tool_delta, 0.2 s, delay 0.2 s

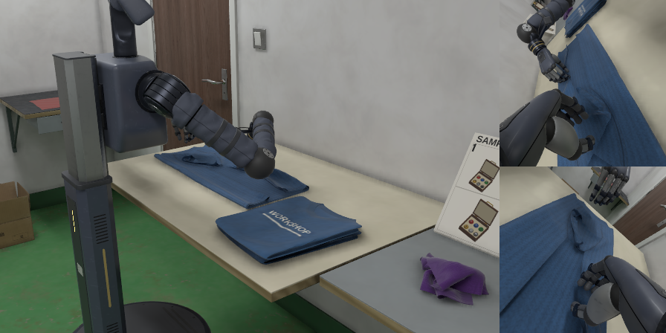R -38 661 1941, -1 100 2, -58 -3 81, 28, tips 15 25 124, 21 69 125, 4 68 125, -12 68 122, -28 71 109. L -274 596 2111, 8 99 8, -72 0 70, 29, tips 15 -25 124, 21 -69 125, 4 -68 125, -13 -69 122, -28 -71 109. Base. Camera 1489, -1 32 95, 100 2 0

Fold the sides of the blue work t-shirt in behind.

R498512474501501500501t500500500m500499500r500499500l500500500 L500500500500500500501t500500500i500499500m500500500r500500500l500501500 B500500500
